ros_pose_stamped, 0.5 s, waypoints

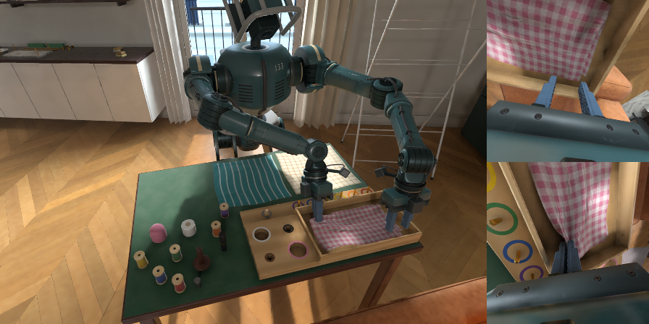R 545 56 29, 41 0 -91, 91 1 41, 2. L 647 245 52, 15 -1 -99, -1 100 -1, 41. Base. Camera 1037 -274 666, -78 16 -61, 23 97 -3
right_pose: {position: {x: 0.5452, y: 0.0565, z: 0.0292}, orientation: {x: 0.689, y: 0.695, z: 0.145, w: 0.148}}
right_gripper: {position: 0.0022}
left_pose: {position: {x: 0.6473, y: 0.2449, z: 0.0519}, orientation: {x: -0.005, y: 0.997, z: -0.004, w: 0.077}}
left_gripper: {position: 0.0410}
base: {forward: 0.0000, left: 0.0000, turn_left: 0.000}

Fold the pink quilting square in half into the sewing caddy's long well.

right_pose: {position: {x: 0.5449, y: 0.0567, z: 0.0289}, orientation: {x: 0.689, y: 0.695, z: 0.145, w: 0.148}}
right_gripper: {position: 0.0036}
left_pose: {position: {x: 0.6325, y: 0.2415, z: 0.0828}, orientation: {x: -0.005, y: 0.997, z: -0.004, w: 0.077}}
base: {forward: 0.0000, left: -0.0001, turn_left: 0.000}
